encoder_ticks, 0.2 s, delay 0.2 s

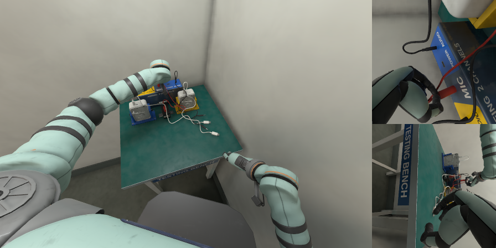R joints -4 14 -22 137 42 -86 -23, 352 -110 861, 49 -12 -86, 36 93 7, 12, tips 15 22 91, 15 57 92, 5 36 62. L joints 60 43 -48 76 41 -85 31, 665 318 942, 18 72 -67, -94 33 9, 0, tips 14 -31 92, 16 -44 92, 5 -38 53. Torso joints 263. Base. Head 14 49. Camera 119 18 1380, 56 16 -81, 24 -97 -3
2001,2210,1794,3612,2527,1067,1789,12,15,22,91,15,57,92,5,36,62,2731,2543,1506,2915,2511,1079,2403,0,14,-31,92,16,-44,92,5,-38,53,263,0,0,2048,2204,2602

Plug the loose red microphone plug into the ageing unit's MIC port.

1999,2210,1793,3616,2526,1066,1789,12,15,22,91,15,56,92,5,37,63,2731,2548,1512,2927,2521,1065,2403,0,18,-53,76,21,-25,76,5,-38,53,263,0,0,2048,2203,2602
